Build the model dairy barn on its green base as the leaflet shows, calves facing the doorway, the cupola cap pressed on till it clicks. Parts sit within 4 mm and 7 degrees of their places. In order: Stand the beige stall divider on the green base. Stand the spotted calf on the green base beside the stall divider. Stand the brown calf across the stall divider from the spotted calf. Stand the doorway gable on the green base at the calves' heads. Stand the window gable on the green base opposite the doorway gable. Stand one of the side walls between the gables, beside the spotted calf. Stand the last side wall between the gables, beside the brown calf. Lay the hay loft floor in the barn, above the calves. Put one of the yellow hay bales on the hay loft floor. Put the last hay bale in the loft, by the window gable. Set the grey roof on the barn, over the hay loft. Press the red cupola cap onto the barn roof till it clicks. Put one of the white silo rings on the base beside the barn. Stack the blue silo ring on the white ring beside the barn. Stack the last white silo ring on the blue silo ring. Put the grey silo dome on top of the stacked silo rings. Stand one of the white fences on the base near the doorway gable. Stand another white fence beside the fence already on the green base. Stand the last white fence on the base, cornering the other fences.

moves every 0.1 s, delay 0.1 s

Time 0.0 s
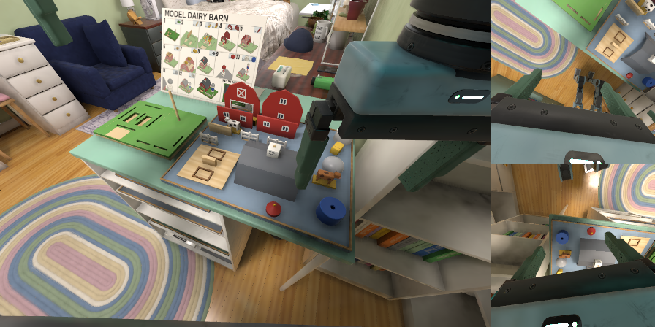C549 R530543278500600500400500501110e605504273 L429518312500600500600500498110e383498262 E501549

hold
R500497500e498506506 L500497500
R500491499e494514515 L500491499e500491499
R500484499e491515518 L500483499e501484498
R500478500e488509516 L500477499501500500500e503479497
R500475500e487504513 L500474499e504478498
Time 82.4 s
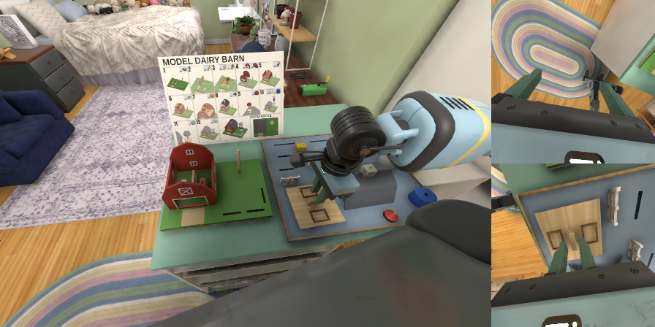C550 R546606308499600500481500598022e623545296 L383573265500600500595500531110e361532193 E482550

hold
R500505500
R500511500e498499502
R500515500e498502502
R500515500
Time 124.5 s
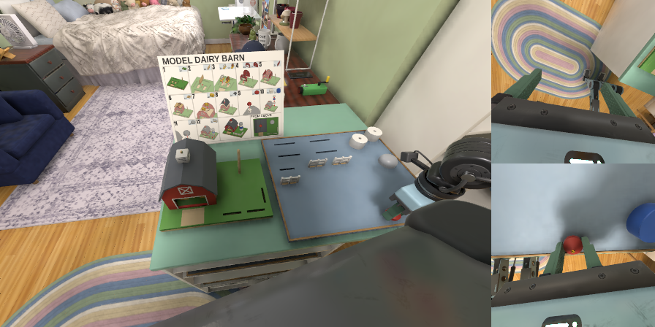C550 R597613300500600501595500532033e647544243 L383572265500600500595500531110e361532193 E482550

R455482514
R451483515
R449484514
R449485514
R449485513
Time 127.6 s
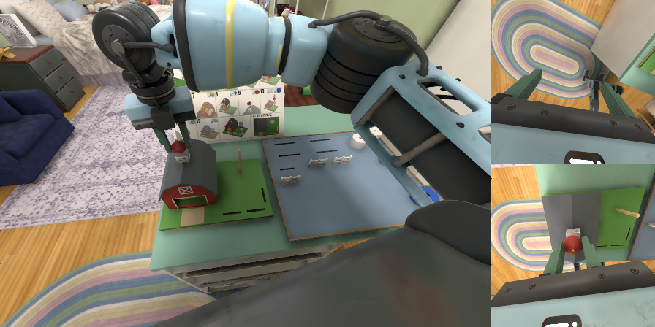C550 R460574322500600500595500532033e536526314 L384572265500600500595500531110e361532193 E482550

R500506501
R500506501
R500506500
R500506500
R500506500
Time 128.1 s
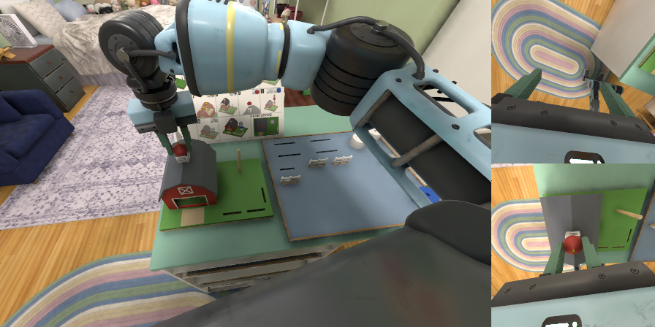C550 R460577322500600500595500532033e537527314 L383572265500600500595500531110e361532193 E482550

R500505500
R500508500
hold
hold
R500500501
hold
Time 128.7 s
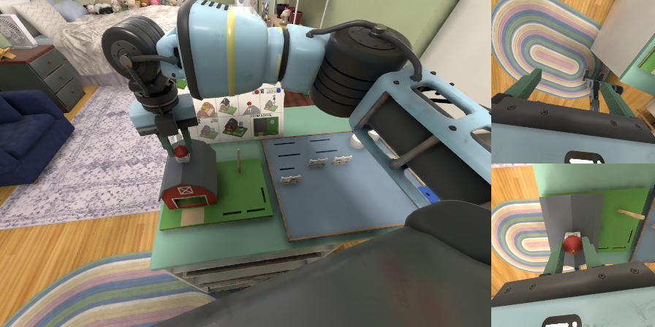C550 R460578322499600500595501532033e537528315 L383572265500600500595500531110e361532193 E482550

hold
hold
R500501500500500500510
R500501500500500500508
hold
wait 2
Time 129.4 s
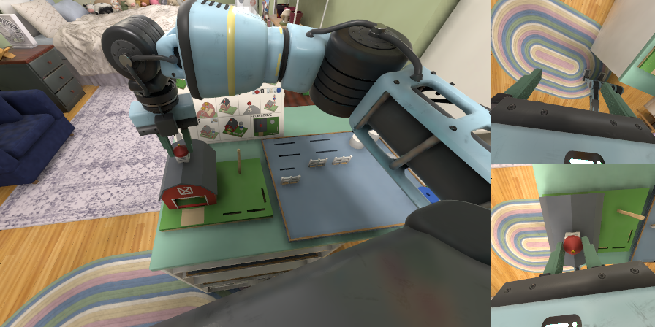C550 R460578322499600500595501532033e537528315 L383572265500600500595500531110e361532193 E482550

hold
hold
hold
R500493500
R501486500
R507479502
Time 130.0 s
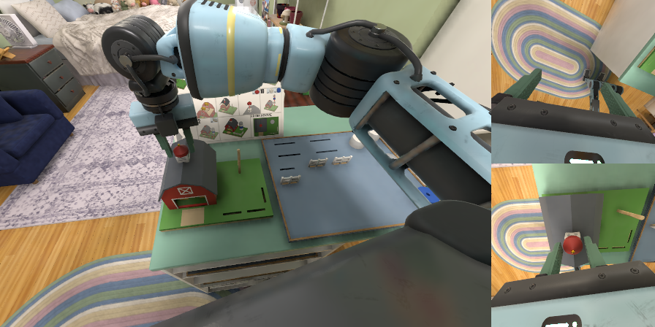C550 R460578322500600500595500532041e537527315 L383572265500600500595500531110e361532193 E482550

R516477505500501500524
R530484510
R542496514
R548505516
R549510516
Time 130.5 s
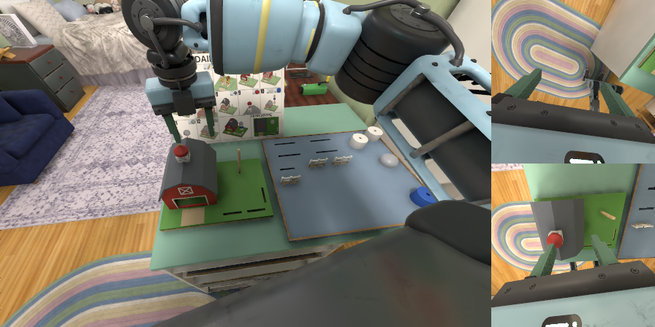C550 R472569327499600500595501531065e549523317 L384572265500600500595500531110e361532193 E482550

R548512516
R548513515
R548513516
R548513516
R548513515e541507493
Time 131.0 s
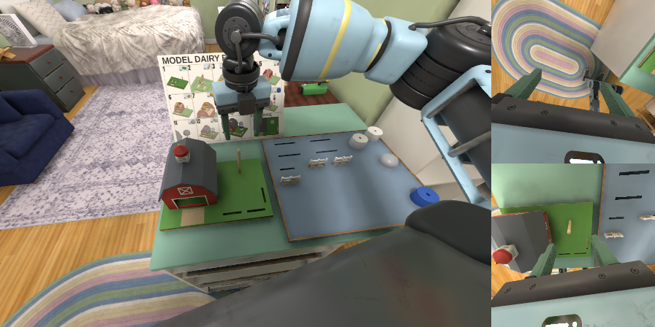C550 R499575336499600501595501531065e574529319 L383572265500600500595500531110e361532193 E482550

R548513516e539507491
R548513516e538508489
R548513515e535509488
R548512516499500500500e532507487
R548513516
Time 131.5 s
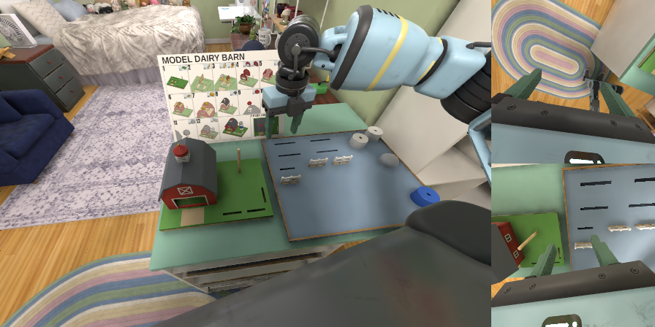C550 R523582343499600500595501531065e596533313 L384572265500600500595500531110e361532193 E482550

R548513516
R548513515
R548513515
R548513516
R548513516
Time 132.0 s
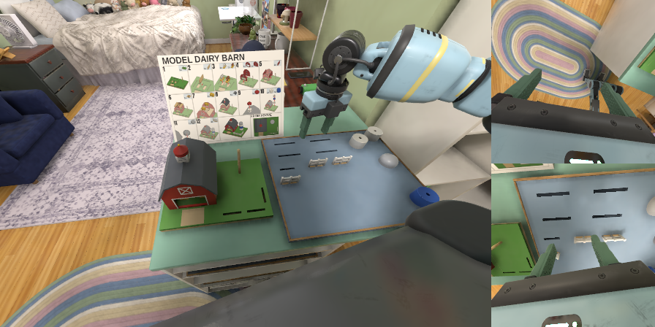C550 R552590353499600500595501531065e612538305 L383572265500600500595500531110e361532193 E482550

R548513515
R548513515e514502488
R548513515e512501489
R548512516
R547513515500500499500
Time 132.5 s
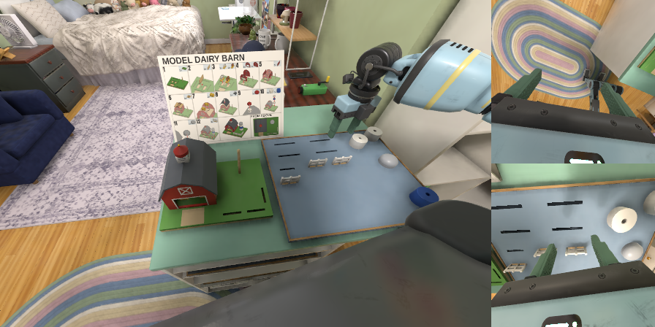C550 R575596362499600500595501531065e621541298 L383572265500600500595500531110e361532193 E482550

R545513515
R541514513
R529512509
R516509506
R506504503
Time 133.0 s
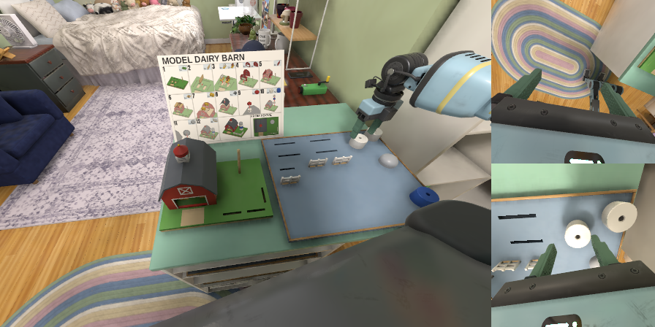C550 R600604370499600499595501531065e622543296 L383572265500600500595500531110e361532193 E482550

R501501501
R500500500
hold
R500501500
R499506501
R499512501501500500500
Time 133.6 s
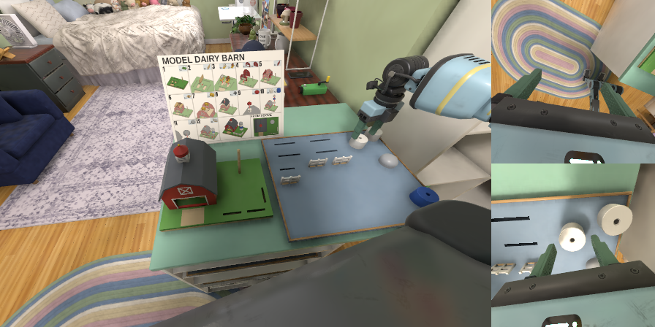C550 R602606371500600500595500531065e622544297 L383572265500600500595500531110e361532193 E482550

R499512501
R500509500
R500505500
hold
hold
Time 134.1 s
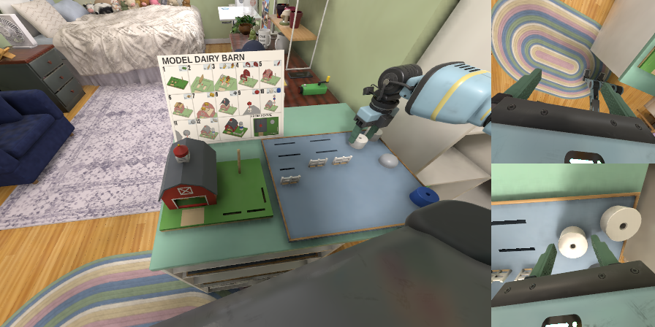C550 R602611371500600501595500531065e622545297 L383572265500600500595500531110e361532193 E482550

R500500500500500500476
hold
hold
hold
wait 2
R497494499
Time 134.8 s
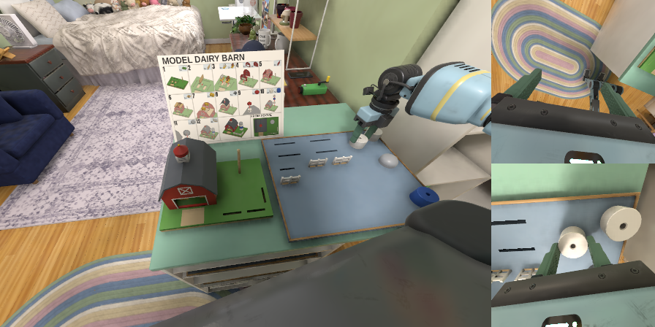C550 R602611371500600501595500531050e622545297 L383572265500600500595500531110e361532193 E482550

R492487498
R478483493
R464482488e501491499
R455483486
R452484485
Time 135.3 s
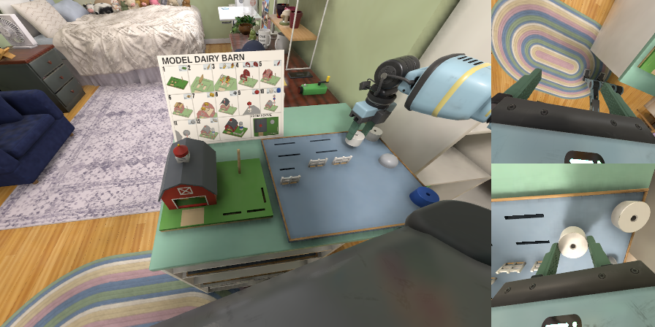C550 R593604368500600501595500531050e622543296 L383572265500600500595500531110e361532193 E482550

R451486485
R452487485
R451486485
R451486484e484492513
R452487484
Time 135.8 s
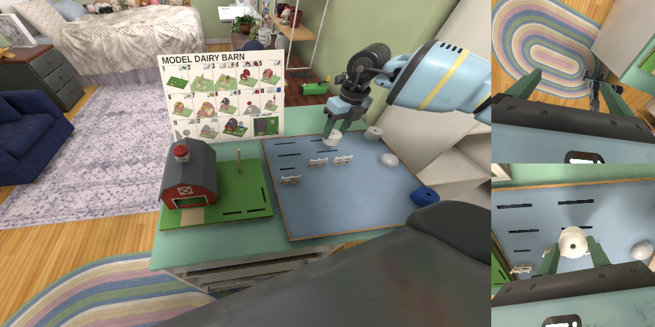C550 R566596359500600501595500531050e617540301 L384572265500600500595500531110e361532193 E482550

R452487485
R452487484
R451486484
R451486484e471491516
R452487485e469488515
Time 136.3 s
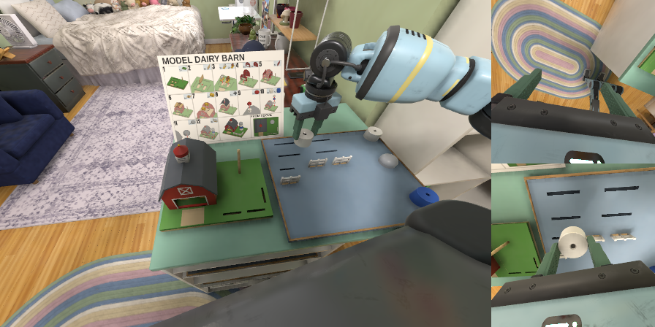C550 R540589350500600501595500531050e605537309 L383572265500600500595500531110e361532193 E482550

R452487485
R452487484
R452486485
R452487485
R453490485
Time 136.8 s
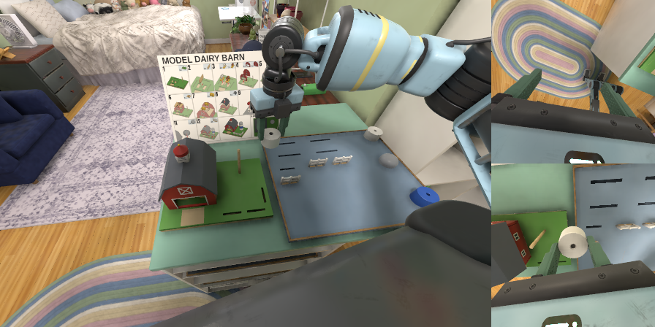C550 R513581341500600500595500531050e586532317 L383572265500600500595500531110e361532193 E482550

R457494486
R470500490
R483505494
hold
R499502500
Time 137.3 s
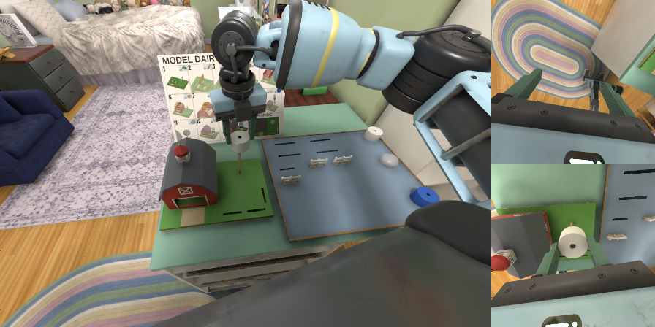C550 R494579335500600500595500531050e570530319 L384572265500600500595500531110e361532193 E482550

R500500500
hold
R500500500
R500502500
R500505500499500500500
R500506500
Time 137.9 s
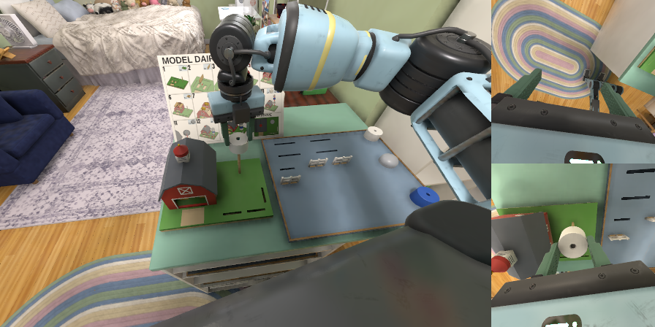C550 R494580334500600500595500531050e569531319 L384572265500600500595500531110e361532193 E482550

R500506501
R500505500
R500505500
R500505500
R500504500
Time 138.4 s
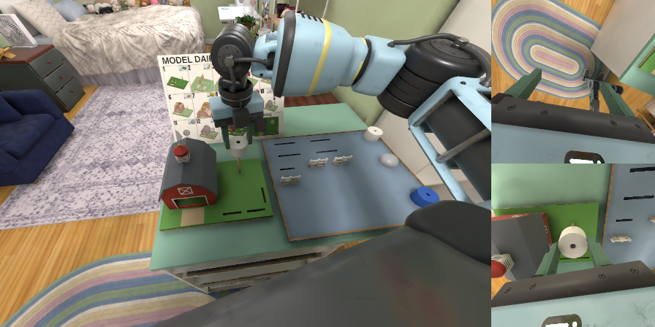C550 R494583335500600499595501531050e569532320 L383572265500600500595500531110e361532193 E482550

hold
hold
R500508500e500500500
R500518500
R500525500501500501500
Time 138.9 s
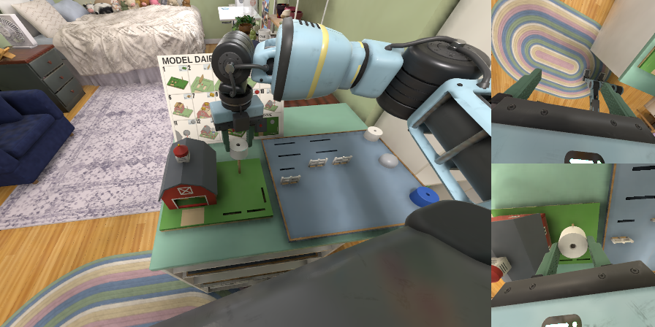C550 R494587335500600499595500531050e569533320 L383572265500600500595500531110e361532193 E482550

R500529500
R501530501
R501530500
R500528500
R500524500
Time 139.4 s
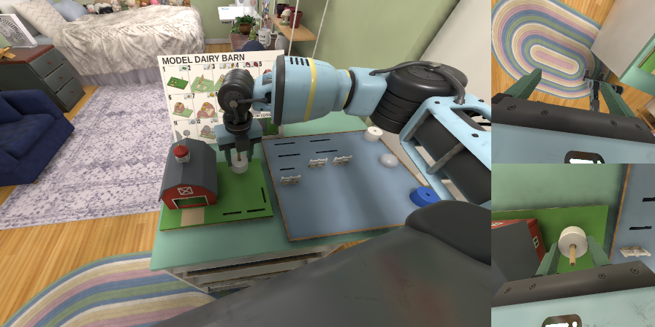C550 R494603335499600500595501531050e570541320 L383572265500600500595500531110e361532193 E482550

R500516500
R500510500
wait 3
R500500500
hold
hold
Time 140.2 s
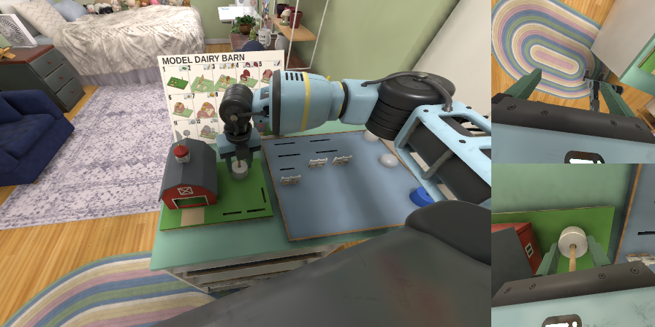C550 R494609335499600500595501531050e569545320 L383572265500600500595500531110e361532193 E482550

hold
R500500500500500500510
R500500500500500500508
hold
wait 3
R500491500
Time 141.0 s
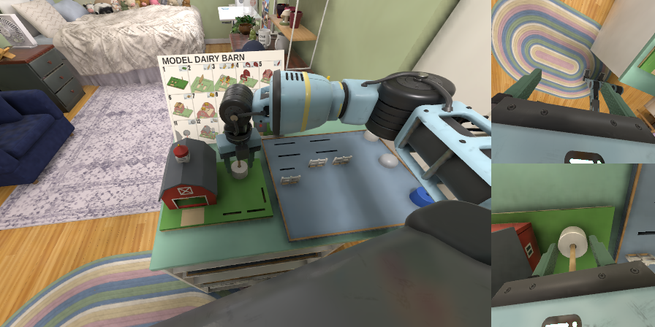C550 R494609335499600500595501531058e569545320 L383572265500600500595500531110e361532193 E482550

R500480500
R501465500
R503455499500500499506
R510454498
R520463496
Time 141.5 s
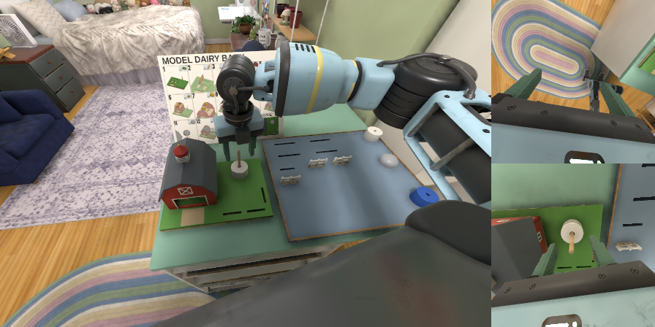C550 R495592334499600500595501531064e570538320 L383572265500600500595500531110e361532193 E482550

R533480494499500500500
R544496493
R549505492e549501487
R551508491
R551508490
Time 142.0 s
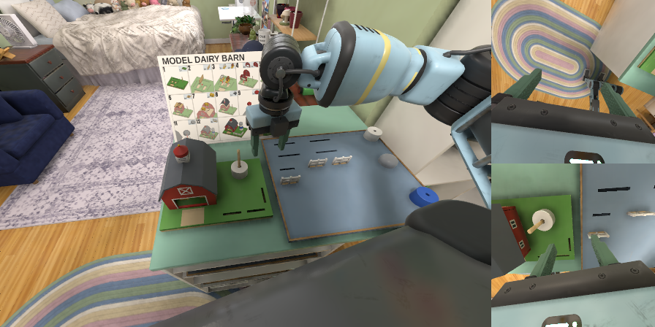C550 R513586331499600500595501531064e589534316 L383572265500600500595500531110e361532193 E482550

R552509490
R552508491
R551508491
R552508491
R552508491
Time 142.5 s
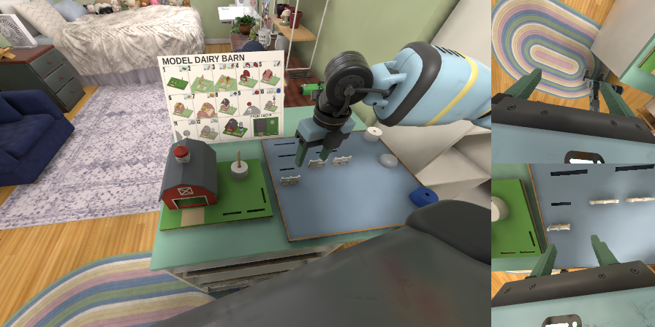C550 R545591326499600500595501531064e615539302 L383573265500600500595500531110e361532193 E482550

R551508491
R551509490
R552509490
R552508491
R552508491
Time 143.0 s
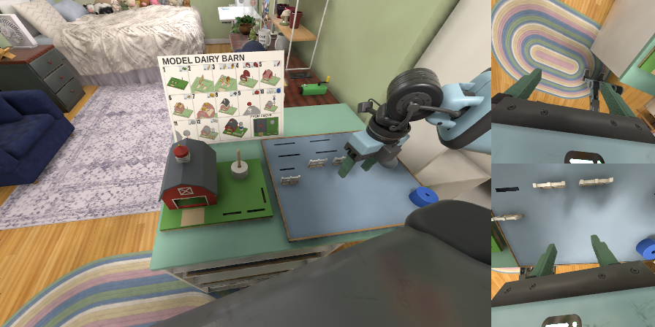C550 R573596321499600500595501531064e635542280 L383573265500600500595500531110e361532193 E482550

R551508491
R551508490e515505456 Le500499500
R552508490e511506459
R552508491e508505461
R551508491e506503464
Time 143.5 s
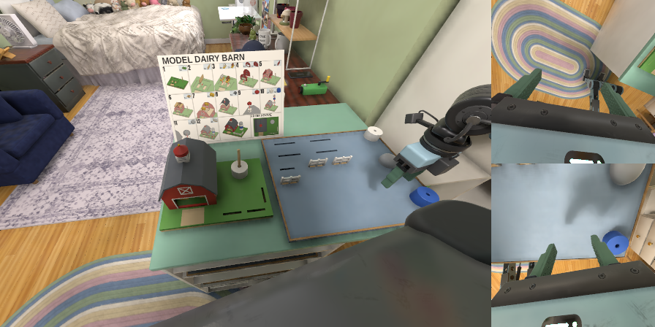C550 R602600316499600500595501531064e645543255 L383572265500600500595500531110e361531193 E482550

R549509491
R545509492
R532510494
R518508497
R507505499
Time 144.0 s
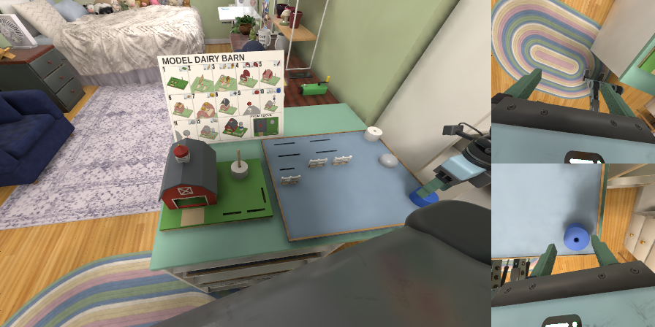C550 R623604313499600500595501531064e647544239 L383572265500600500595500531110e361531193 E482550

hold
R500500500
hold
R500501500
R499505501
R499510502
R500515501
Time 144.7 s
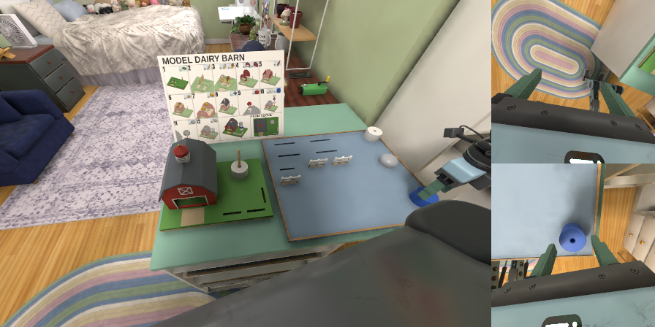C550 R625606313500600500595500531064e647544239 L383572265500600500595500531110e361531193 E482550

R500517500e500503502
R500513500
R500507501
R500503500
hold
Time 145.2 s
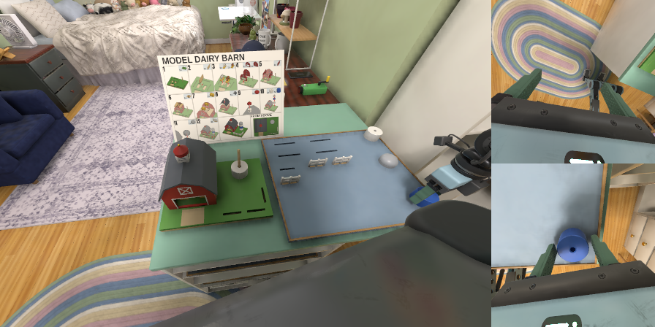C550 R625613313500600500595500531064e647544240 L384572265500600500595500531110e361531193 E482550

hold
R500500500500500500476
hold
hold
hold
hold
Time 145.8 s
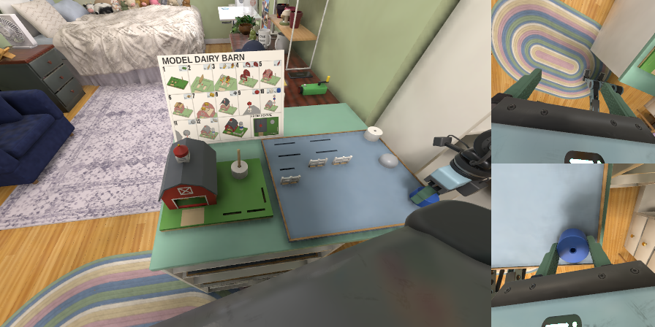C550 R625613313500600500595500531050e647544240 L384572265500600500595500531110e361531193 E482550

hold
R496493501
R490487502
R475484504
R459483507
R450484509
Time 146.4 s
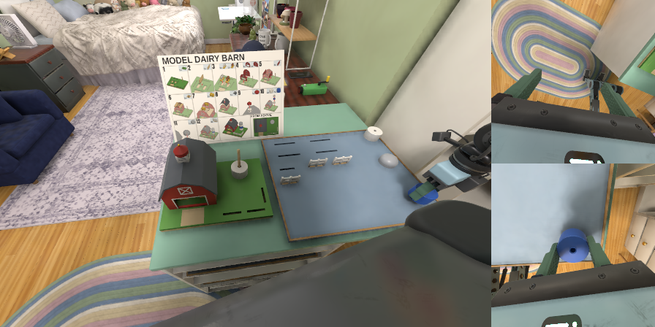C550 R619609314500600501595500531050e647544242 L383572265500600500595500531110e361531193 E482550

R448486510
R447488510
R447488509
R447488509
R447488510
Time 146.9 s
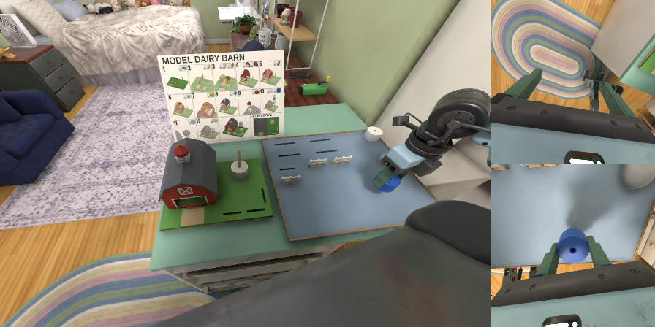C550 R594602318500600500595500531050e643543262 L383572265500600500595500531110e361531193 E482550

R447488510
R447488510e475493547
R447488509e471489545
R447487510
R447488509
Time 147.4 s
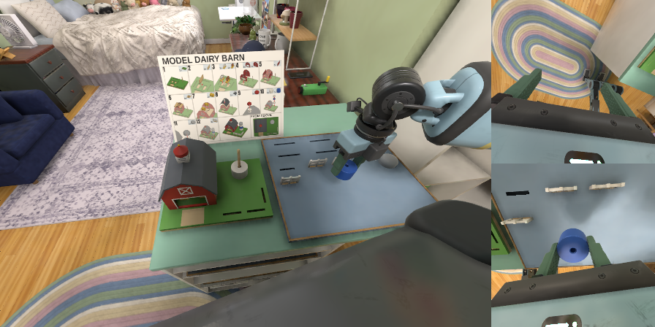C550 R562595323500600500595500531050e630540287 L383572265500600500595500531110e361531193 E482550

R447488509
R447488509
R447487510e456489531
R447488510
R448488509
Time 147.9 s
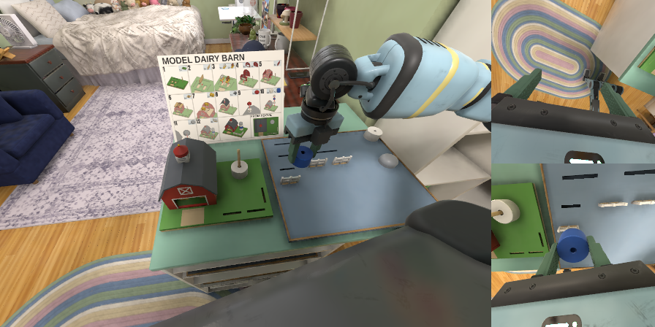C550 R533588328500600499595500531050e607535308 L383572265500600500595500531110e361531193 E482550

R448488509
R447489509
R448491509
R453494508e455493508
R467500506
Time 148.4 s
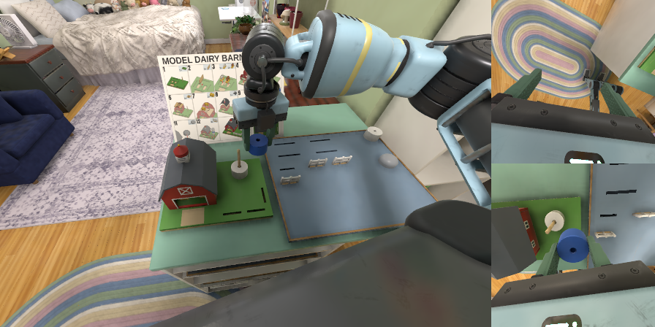C550 R504582333500600499595500531050e579532318 L383572265500600500595500531110e361531193 E482550

R481505504
R492505502
R499502501
hold
hold
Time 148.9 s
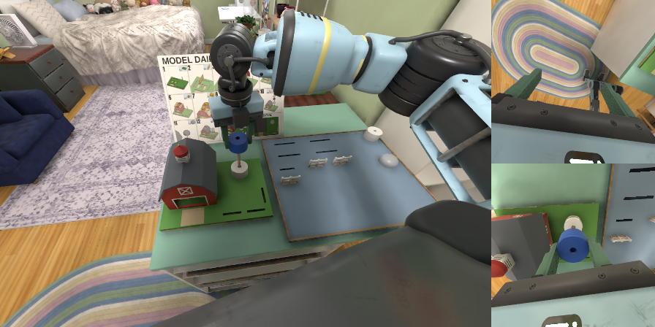C550 R493583335500600499595501531050e569531320 L383572265500600500595500531110e361531193 E482550

R500500500
R500502500
R500505500
R500506499
R501505499
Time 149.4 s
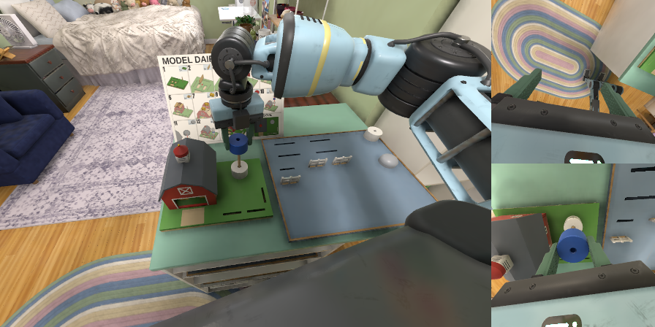C550 R494584335499600499595501531050e569532320 L383572265500600500595500531110e361531193 E482550

R501505500
R500506501
R500506500
R500505500
hold
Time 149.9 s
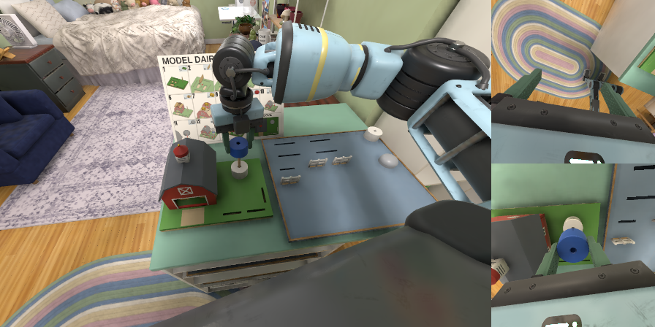C550 R494587335499600500595501531050e570534320 L383572265500600500595500531110e361531193 E482550

hold
R500500500
R500507500
R500515500
R500523500
R500527500
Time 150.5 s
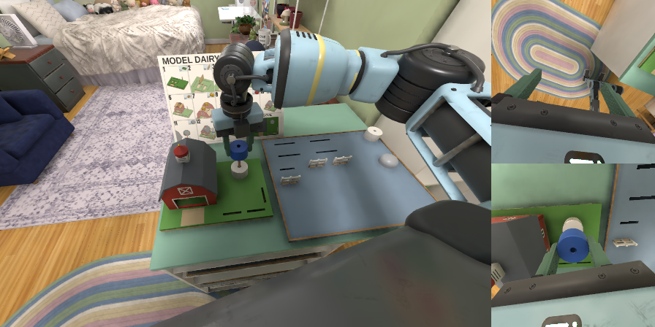C550 R494590335500600499595501531050e570536320 L383572265500600500595500531110e361531193 E482550

R500525500
R500521500
R500514500
R500509500
R500504500
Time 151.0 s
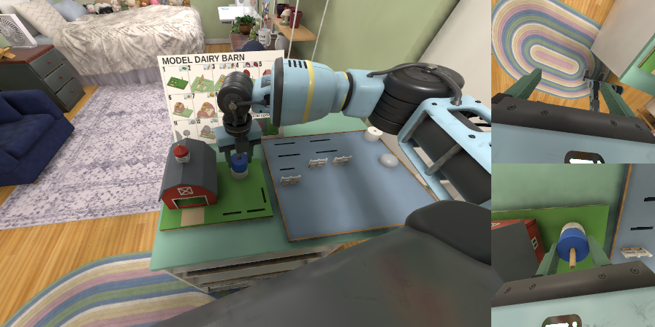C550 R494603335499600499595501531050e569542320 L383572265500600500595500531110e361531193 E482550

hold
hold
R500501500500500499510
R500501500500500499508
R500501500
hold
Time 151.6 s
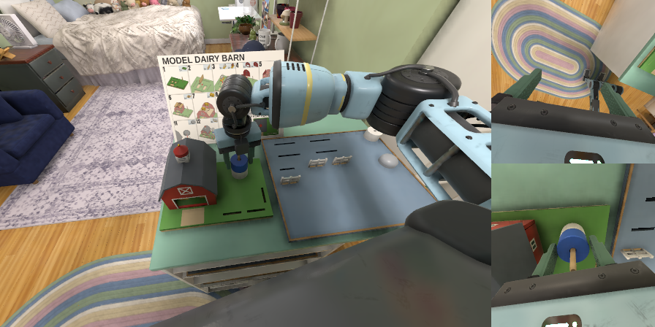C550 R494604335500600499595500531058e569542320 L383572265500600500595500531110e361531193 E482550

hold
hold
R500490500
R500479500
R502465501
R507457502e506476498
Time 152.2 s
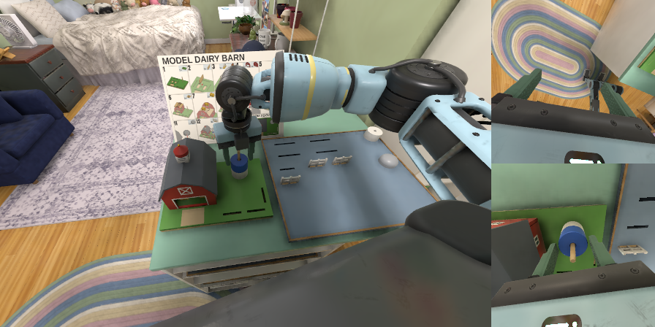C550 R494598335500600499595500531058e569540320 L383572265500600500595500531110e361531193 E482550

R516462506
R527475509499500500506
R538491513
R545503516500500500500
R548508517
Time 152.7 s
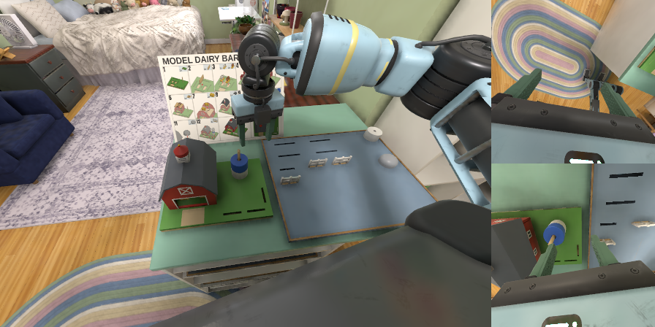C550 R508584340500600499595500531064e579533318 L383572265500600500595500531110e361531193 E482550

R549509517
R549509518
R548508517e533503486
R548508517e531503485
R549508517e528504485
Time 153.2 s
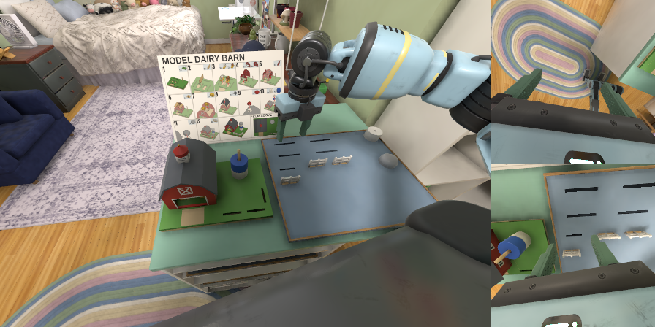C550 R532588348500600499595500531064e600536312 L383572265500600500595500531110e361531193 E482550

R549508518
R548508518500500500500
R548509517
R549509517
R549508517
